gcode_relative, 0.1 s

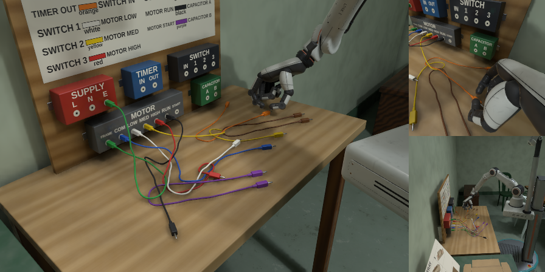R 663 2 20, -26 40 -88, 83 56 1, 3, tips 25 50 154, 25 86 156, 9 62 95, -14 58 84, -30 57 76. Base. Camera -189 637 497, 79 -37 -48, -44 -90 -4

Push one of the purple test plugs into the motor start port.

G91 G1 X0.0 Y0.0 Z0.0 A0.0 B0.0 C0.0 S9.4
M100 (middle) 0.0 -0.2 2.3
